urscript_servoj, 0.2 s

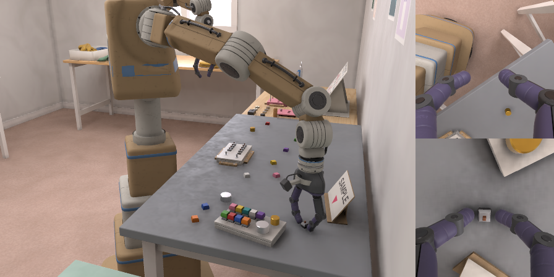R joints 77 61 -123 44 -51 25 -19, 315 -649 856, 0 0 -100, -24 97 0, 23, tips 0 -20 146, 0 20 147. L joints 124 50 -120 129 -74 14 5, 306 320 1062, 0 1 -100, 94 33 0, 32, tips 0 24 147, 0 -24 147. Torso joints 595. Base. Camera -132 -1377 1378, 24 91 -34, 97 -26 -1
servoj([1.3398, 1.0730, -2.1533, 0.7765, -0.8816, 0.4391, -0.3389]) # right
rq_move(208) # right
set_thumb([0.000, -0.020, 0.146]) # right
set_index([0.000, 0.020, 0.147]) # right
servoj([2.1640, 0.8756, -2.0995, 2.2560, -1.3000, 0.2411, 0.0805]) # left
rq_move(191) # left
set_thumb([0.000, 0.024, 0.147]) # left
set_index([0.000, -0.024, 0.147]) # left
set_torso([0.595])
set_base([0.000, 0.000, 0.0000])

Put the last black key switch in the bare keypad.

servoj([1.3346, 1.0698, -2.1519, 0.7754, -0.8782, 0.4385, -0.3353]) # right
rq_move(212) # right
set_thumb([0.000, -0.018, 0.146]) # right
set_index([0.000, 0.017, 0.147]) # right
servoj([2.1635, 0.8744, -2.0994, 2.2544, -1.3000, 0.2417, 0.0801]) # left
set_base([0.000, 0.000, 0.0002])
